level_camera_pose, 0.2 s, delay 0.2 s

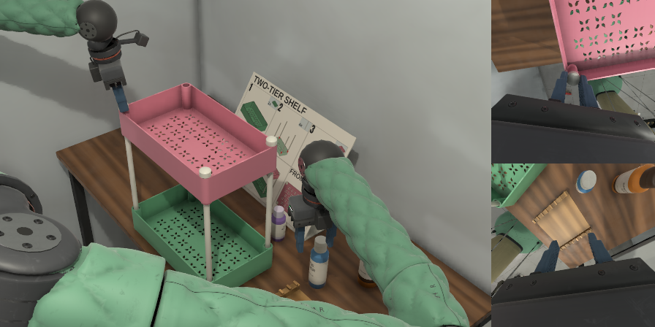R 147 932 970, 0 100 0, 97 0 25, 55. L -281 771 1263, 15 99 4, 27 0 -96, 22. Base. Camera 1879, 0 60 80, 100 0 0
R537733493500600500597500525055 L430693566515599504527500404022 B500500500

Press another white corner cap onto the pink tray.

R537733492 L430693566515599504527500404040
